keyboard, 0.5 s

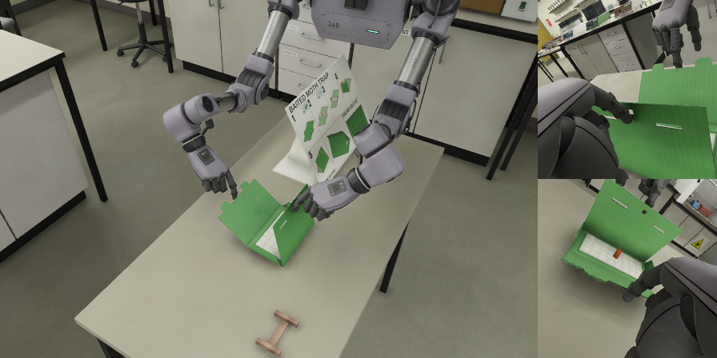R -129 846 900, 7 100 -4, 70 -8 -71, 55, tips 16 -1 125, 25 96 125, 5 43 75, -11 40 66, -27 37 60. L 122 804 780, -23 96 14, 95 19 26, 55, tips 15 0 124, 25 -95 126, 5 -43 74, -11 -40 66, -27 -37 60. Base. Camera 921, 1 67 75, 100 -1 0

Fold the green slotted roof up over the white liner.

R> d7 r5 s4 l1 index 0 -1 -1 L> a30 f23 w18 i5 j9 x1 index 0 2 1
